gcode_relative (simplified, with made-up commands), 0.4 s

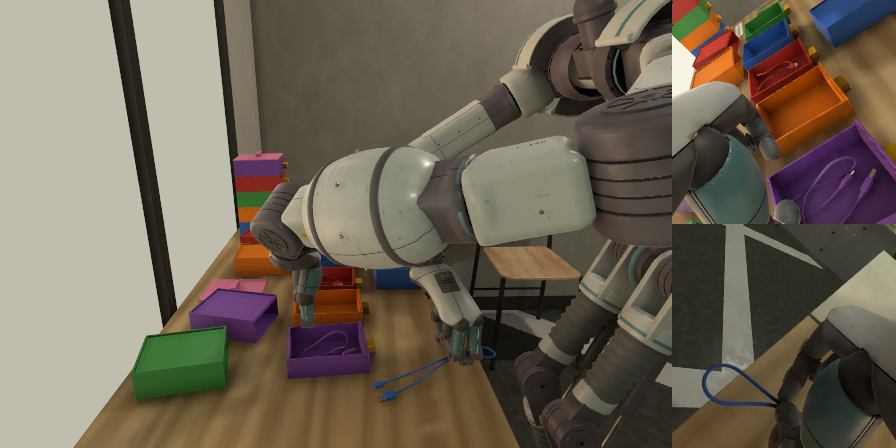R 411 298 39, -1 1 -100, -30 95 1, 0, tips 24 46 133, 28 65 135, 9 55 81. L 670 236 98, 0 0 -100, -8 100 0, 28, tips 24 -24 134, 24 -92 136, 9 -54 93. Base. Camera 591 970 509, 3 -95 -31, -100 -2 -3

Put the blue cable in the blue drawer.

T1 G91 G1 X0.5 Y0.0 Z56.2 A-0.2 B-0.1 C0.2 S0.0
T2 G91 G1 X0.0 Y0.0 Z0.0 A0.0 B0.0 C0.0 S28.5
